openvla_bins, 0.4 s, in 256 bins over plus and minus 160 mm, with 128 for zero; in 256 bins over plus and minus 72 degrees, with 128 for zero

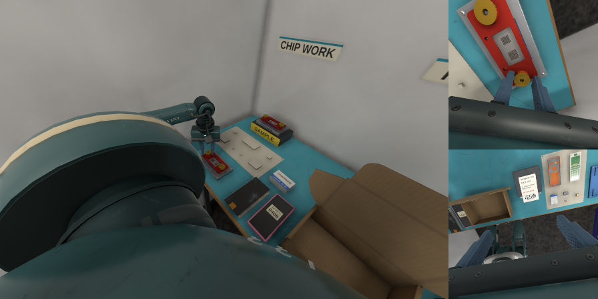R 427 119 13, 0 72 69, 62 54 -57, 110. L -73 8 653, -2 73 69, -100 -2 -1, 31. Base. Head 52 44. Camera 502, 0 -72 -69

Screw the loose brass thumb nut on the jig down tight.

128 128 128 128 128 128 255 128 128 127 128 139 139 50 128 128 128 128 128
